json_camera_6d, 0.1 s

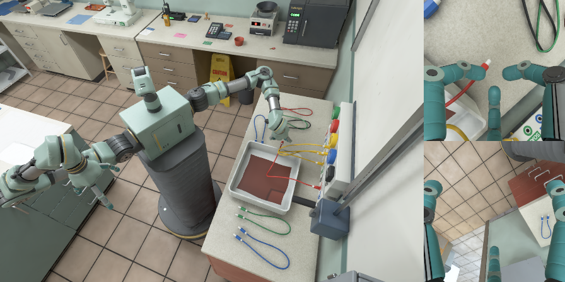R -386 166 785, 8 60 79, 99 -13 -1, 142, tips 0 -82 147, 71 41 147, -71 41 147. L 403 -26 1283, 38 23 90, 24 -96 15, 26, tips 0 21 133, 19 -11 133, -18 -10 133. Base. Camera 1132, -8 -60 -79
{"right": {"position": [-0.386, 0.166, 0.785], "rotation": [-0.099, -0.786, 0.610, 0.992, -0.129, -0.006], "gripper": 0.142, "thumb": [0.000, -0.082, 0.147], "index": [0.071, 0.041, 0.147], "middle": [-0.071, 0.041, 0.147]}, "left": {"position": [0.403, -0.026, 1.283], "rotation": [-0.895, -0.154, 0.419, 0.236, -0.960, 0.150], "gripper": 0.026, "thumb": [0.000, 0.021, 0.133], "index": [0.019, -0.011, 0.133], "middle": [-0.018, -0.010, 0.133]}, "base": [0.000, 0.000, 0.000]}

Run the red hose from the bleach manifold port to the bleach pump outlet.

{"right": {"position": [-0.386, 0.166, 0.785], "rotation": [-0.099, -0.786, 0.610, 0.992, -0.129, -0.006], "gripper": 0.142, "thumb": [0.000, -0.082, 0.147], "index": [0.071, 0.041, 0.147], "middle": [-0.071, 0.041, 0.147]}, "left": {"position": [0.404, -0.025, 1.283], "rotation": [-0.895, -0.155, 0.419, 0.236, -0.960, 0.150], "gripper": 0.026, "thumb": [0.000, 0.021, 0.133], "index": [0.018, -0.011, 0.132], "middle": [-0.018, -0.011, 0.133]}, "base": [0.000, 0.000, 0.000]}
